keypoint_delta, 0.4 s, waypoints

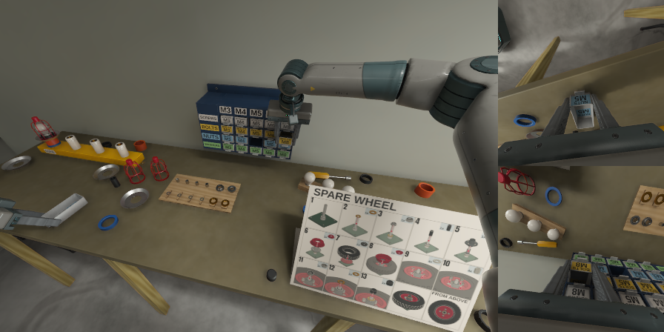R 135 400 620, 7 94 33, -98 0 21, 51. L -702 597 410, 20 87 46, -92 0 39, 51. Base. Head -5 40. Camera 619, 0 65 76, 100 0 0

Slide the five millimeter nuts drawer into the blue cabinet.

R502500509490500505512500500 L500500500510501496490501504 B500500500
